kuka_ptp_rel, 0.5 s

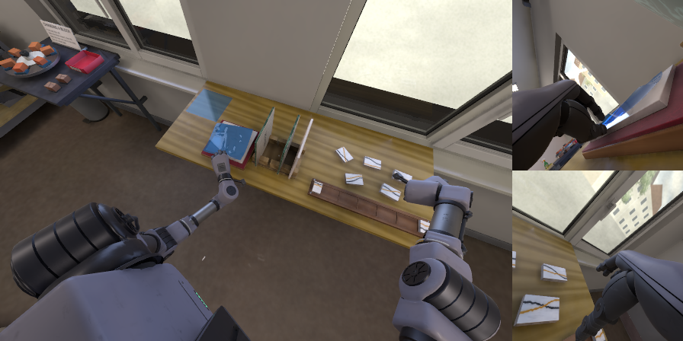R joints 70 3 8 137 33 -136, 806 -288 150, 24 -27 -93, 88 -34 32, 96, tips 15 -12 123, 26 105 124, 5 106 125, -16 106 122, -40 102 103. L joints -13 10 76 -96 -61 115, 406 466 48, 35 73 -58, -38 -46 -80, 0, tips 15 -35 125, 21 -56 126, 5 -43 73, -11 -40 65, -27 -37 59. Torso joints 526. Base. Camera 204 42 797, 31 29 -91, 68 -73 0

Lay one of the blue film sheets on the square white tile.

R: PTP_REL {A1 0.04, A2 0.00, A3 -0.07, A4 -0.04, A5 -0.03, A6 0.04}
L: PTP_REL {A1 -2.53, A2 -0.11, A3 2.36, A4 -0.05, A5 -0.46, A6 0.09}
L: GRIP(12.5)
L: SET_thumb({thumb_x -0.5, thumb_y 0.8, thumb_z 0.8})
L: SET_index({index_x -0.3, index_y -1.0, index_z -0.1})
